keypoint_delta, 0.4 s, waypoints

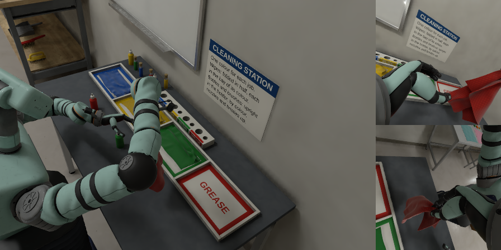R -86 749 707, 17 92 35, -41 39 -82, 2, tips 12 32 105, 18 44 106, 3 49 105. L -174 832 838, 69 26 -67, -70 1 -71, 44, tips 13 -11 104, 18 -67 105, 3 -68 105. Base. Camera 1066, 5 68 73, 100 -7 0

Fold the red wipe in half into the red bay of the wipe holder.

R490502502516498496517496506t501502499i500497499 L500498500497499498504499505t500501500i500500499m500500500 B500499500
